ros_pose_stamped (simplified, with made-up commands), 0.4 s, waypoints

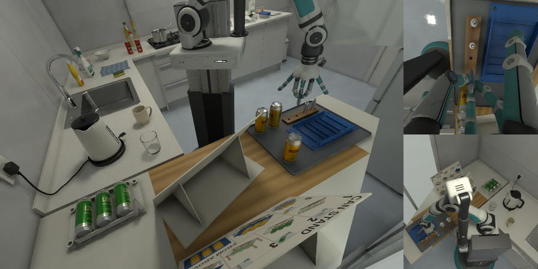R 117 491 149, 0 1 -100, 98 -19 0, 9, tips 0 -12 145, 100 -32 140, 7 11 146, -7 11 146, -95 -31 143. Camera 942 301 637, -69 -28 -67, -26 96 -13
pose: {position: {x: 0.1170, y: 0.4911, z: 0.1490}, orientation: {x: -0.771, y: -0.636, z: -0.002, w: 0.003}}
gripper: {position: 0.0091}
thumb: {thumb_x: 0.0000, thumb_y: -0.0119, thumb_z: 0.1450}
index: {index_x: 0.1002, index_y: -0.0324, index_z: 0.1399}
middle: {middle_x: 0.0075, middle_y: 0.0105, middle_z: 0.1456}
ring: {ring_x: -0.0073, ring_y: 0.0106, ring_z: 0.1458}
little: {little_x: -0.0947, little_y: -0.0307, little_z: 0.1434}

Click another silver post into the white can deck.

pose: {position: {x: 0.1741, y: 0.4171, z: 0.2300}, orientation: {x: -0.793, y: -0.610, z: 0.000, w: -0.002}}
gripper: {position: 0.0198}
thumb: {thumb_x: 0.0000, thumb_y: 0.0194, thumb_z: 0.1184}
index: {index_x: 0.1001, index_y: -0.0322, index_z: 0.1402}
middle: {middle_x: -0.0101, middle_y: -0.0139, middle_z: 0.1226}
ring: {ring_x: 0.0099, ring_y: -0.0144, ring_z: 0.1220}
little: {little_x: -0.0993, little_y: -0.0321, little_z: 0.1395}
